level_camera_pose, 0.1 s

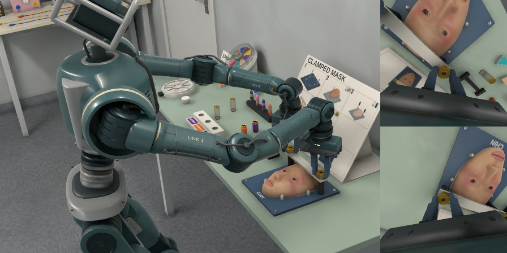R 293 936 1384, 2 100 0, -84 1 55, 26. L 230 939 1543, -1 100 1, -82 -1 58, 28. Base. Camera 1024, -5 47 88, 99 11 0
R573734596502600500416501555026 L557735636499600501418499558028 B500500500

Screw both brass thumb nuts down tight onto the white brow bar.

R573734596501600500416501555000 L558735636500600501419500558000
